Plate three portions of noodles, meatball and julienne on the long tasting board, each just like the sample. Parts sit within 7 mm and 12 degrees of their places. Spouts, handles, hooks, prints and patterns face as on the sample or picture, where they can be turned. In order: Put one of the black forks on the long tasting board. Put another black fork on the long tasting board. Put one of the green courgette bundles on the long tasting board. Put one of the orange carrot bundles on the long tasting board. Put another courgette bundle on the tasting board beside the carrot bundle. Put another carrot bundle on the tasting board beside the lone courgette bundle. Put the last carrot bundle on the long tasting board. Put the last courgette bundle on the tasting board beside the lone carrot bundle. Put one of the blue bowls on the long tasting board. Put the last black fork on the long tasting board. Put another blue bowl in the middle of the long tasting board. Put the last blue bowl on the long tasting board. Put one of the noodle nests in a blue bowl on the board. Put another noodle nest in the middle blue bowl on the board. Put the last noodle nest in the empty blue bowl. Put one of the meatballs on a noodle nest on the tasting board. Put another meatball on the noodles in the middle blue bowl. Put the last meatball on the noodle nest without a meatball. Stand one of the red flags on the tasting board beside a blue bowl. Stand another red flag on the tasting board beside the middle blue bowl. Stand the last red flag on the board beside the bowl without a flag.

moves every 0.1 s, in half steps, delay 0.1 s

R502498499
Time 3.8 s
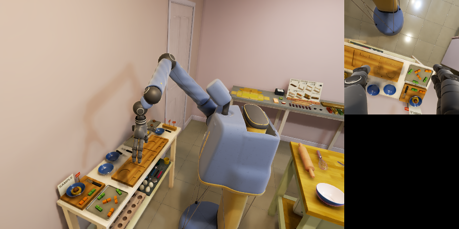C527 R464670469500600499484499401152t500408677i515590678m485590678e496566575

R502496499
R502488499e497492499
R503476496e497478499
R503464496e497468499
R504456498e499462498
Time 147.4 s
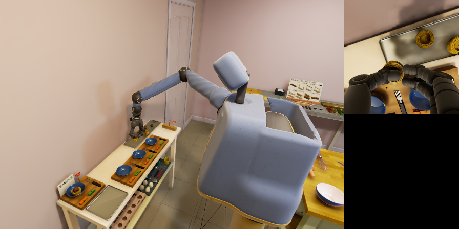C527 R435725578497600498568504573001t500487658i515511660m485511660e528597622

R496480364507498492500e416488445
R497488366507500492500e412494438
R497494366507500492500e408500429
R497496366507500492500e406502421
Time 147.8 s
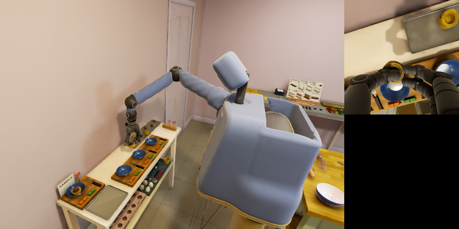C527 R434723550502600503568496573001t500487658i515511660m485511660e510595608

R496498364508500494500e406504414
R497500366508500494500e412502411
R497502366505500493500e414506403
R496506369505500493500e417516399
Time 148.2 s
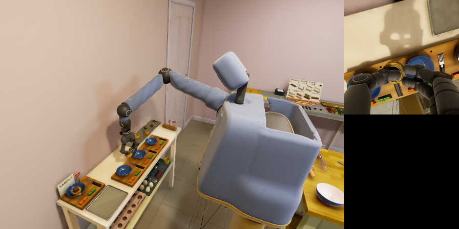C527 R433723521507599508568489573001t500487658i515511660m485511660e490594589

R495512376506500494500e423518398
R497520397506500494500e435494399
R500528423504500495500e448474403
R501526454e470480439
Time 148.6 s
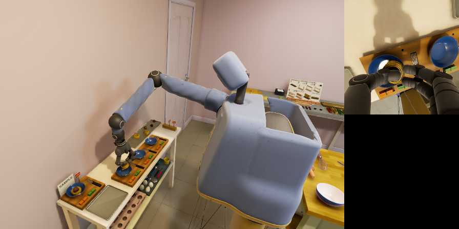C527 R432728499512598513567482572001t500487658i515511660m485511660e476593567

R500522484e487490471
R502516499
R500508500
hold
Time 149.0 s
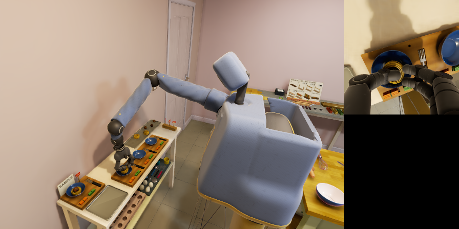C527 R431732497512599513567483572001t500487658i515511660m485511660e474592563

hold
R503498496
hold
hold
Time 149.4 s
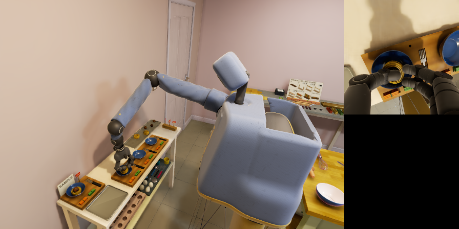C527 R431732497512599512567483572001t500487658i515511660m485511660e474592563

hold
hold
R499506498
R500514500
R500516500
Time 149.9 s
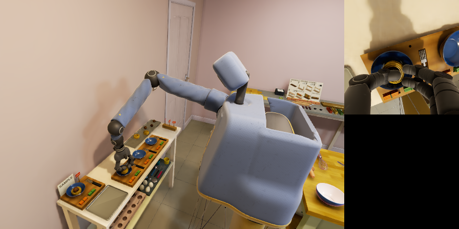C527 R431734497512599512567483572001t500487658i515511660m485511660e473593563

R502510499t500502499
R501504497t500501500i500499500m500499500
Rt500499500i500501500m500501500
Rt500498500i500502500m500502500
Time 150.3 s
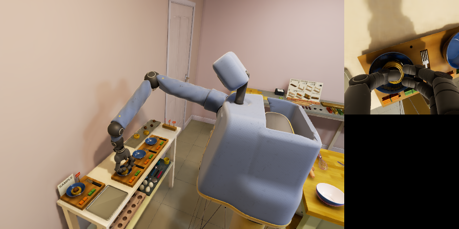C527 R431735498512599512567483572002t500487659i515511660m485511660e473594563

Rt500497500i500503500m500503500
Ri500504500m500503500
hold
Ri500501500
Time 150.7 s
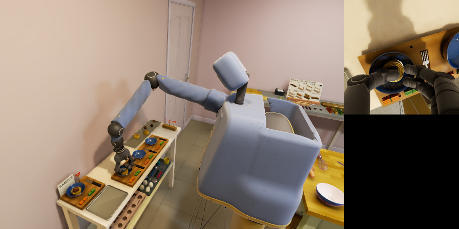C527 R431736498512599512567483572008t500484659i515515660m485514660e473594563

hold
hold
R502480499
R502462508500502500500
R503454544499506503500
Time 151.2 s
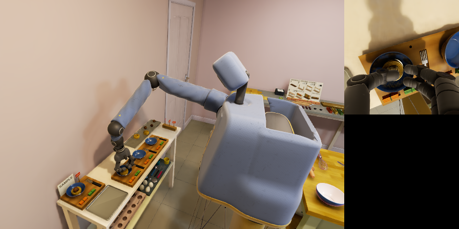C527 R431732498512599512567483572008t500484659i515515660m485515660e474592564

R504460584497510504500t500498500i500502500m500502500
R504470614496514505500e563482598
R505482624494518506500e573488604
R504488627494518506500e576496600
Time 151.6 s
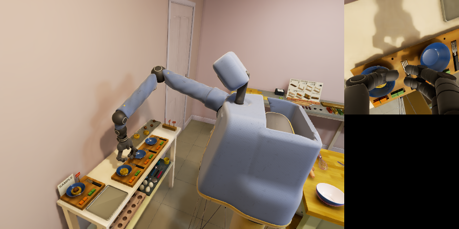C527 R432726520509599508575488565012t500482659i515516660m485516660e487587583

R503490625494516506500e577502593
R503492625497516506500e578504587
R505496624497518506500e580506582
R506498626497518506500e579512576
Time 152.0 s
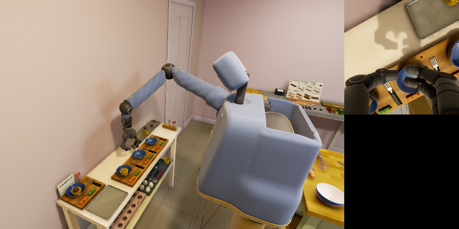C527 R433725548505600503583494556012t500482659i515517660m485516660e504587602

R505498629498518508500e581510570
R504498627498516508500e576512562
R503498625498516508500e572512554
R503502625498518508500e570518551
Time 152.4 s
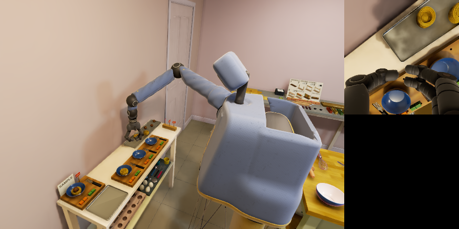C527 R434725576500600500589500545012t500482659i515517660m485516660e521589616

R503504625498518508500e567520546
R505510624498516508500
R503516616498514508500e560548540
R504524593499512507500e544554531
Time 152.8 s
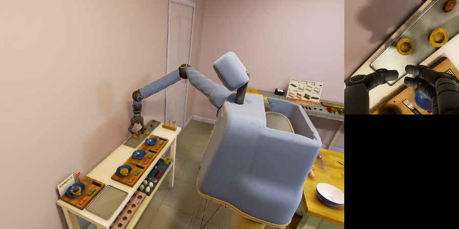C527 R434728602494600497594506534012t500482659i515517660m485516660e535595625

R504532568501510506500e529544521
R502528533502506504500
R500522509
R501512497
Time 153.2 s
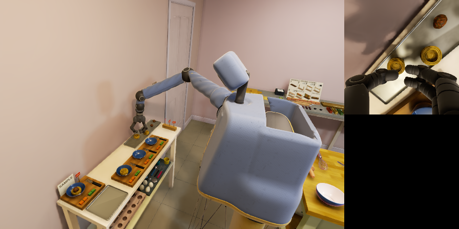C527 R434734612492600497595508529012t500482659i515517660m485516660e539601627

R501506497
hold
hold
hold
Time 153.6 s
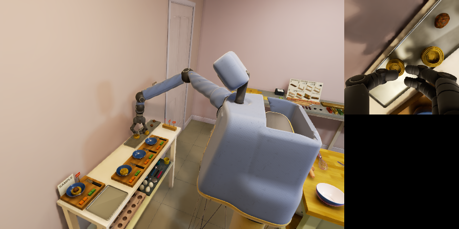C527 R435736613492600498595508529012t500482659i515517660m485516660e539601628

hold
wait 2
R500496496
hold
hold
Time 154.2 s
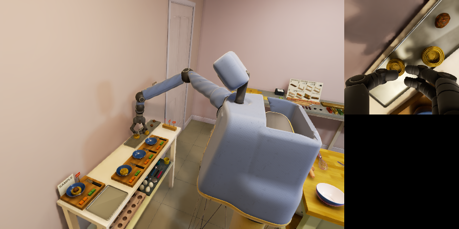C527 R434735612492600498595508529012t500482659i515517660m485516660e538601627

hold
R504506498
R504516498
R504522498
R501522497
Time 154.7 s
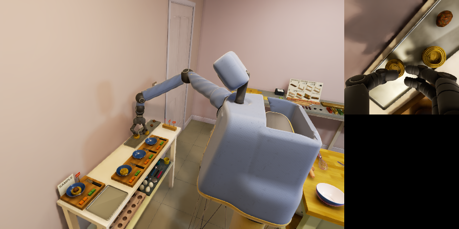C527 R435739612492600498595508529012t500482659i515517660m485516660e538603627

R501520497
R501514497
hold
hold
